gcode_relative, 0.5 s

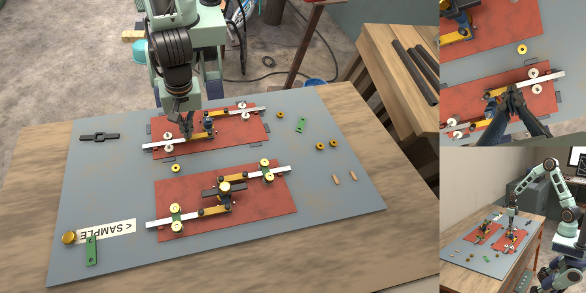R 471 -37 72, 1 0 -100, 1 -100 0, 0. Base. Camera 863 -27 615, -51 12 -85, 20 98 2

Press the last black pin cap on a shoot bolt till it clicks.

G91 G1 X8.7 Y-8.2 Z26.6 A-0.2 B-0.6 C0.3 S15.0
